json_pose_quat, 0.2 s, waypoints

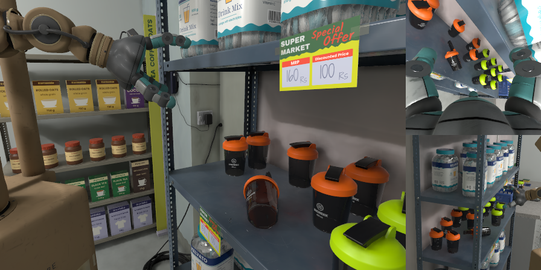R 370 220 333, 77 52 -37, 63 -70 34, 127, tips 0 -75 120, 64 37 120, -64 37 120. Camera 587 -252 330, -29 93 -23, 96 29 -1
{"arm": {"position": [0.370, 0.220, 0.333], "rotation": [0.062, -0.732, -0.384, -0.559], "gripper": 0.127, "thumb": [0.000, -0.075, 0.120], "index": [0.064, 0.037, 0.120], "middle": [-0.064, 0.037, 0.120]}}

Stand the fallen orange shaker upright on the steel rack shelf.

{"arm": {"position": [0.369, 0.220, 0.308], "gripper": 0.129, "thumb": [0.000, -0.074, 0.120], "index": [0.064, 0.038, 0.120], "middle": [-0.064, 0.038, 0.120]}}
